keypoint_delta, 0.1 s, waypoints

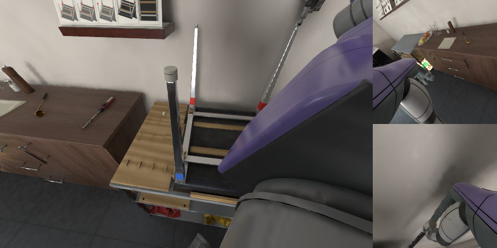R 436 56 610, 0 100 0, 60 0 80, 6, tips 16 32 124, 16 60 125, 7 45 63, -11 43 55. L -520 -58 -177, 0 100 0, 77 0 -64, 96, tips 15 12 123, 21 -106 124, 4 -106 125, -13 -107 122. Base. Head -50 45. Camera 533, 0 71 71, 100 0 0

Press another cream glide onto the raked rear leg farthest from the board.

R500499501503501503496501493t501511497i502489496m500499501r500500500 L501500500499500500499499500 B500500500
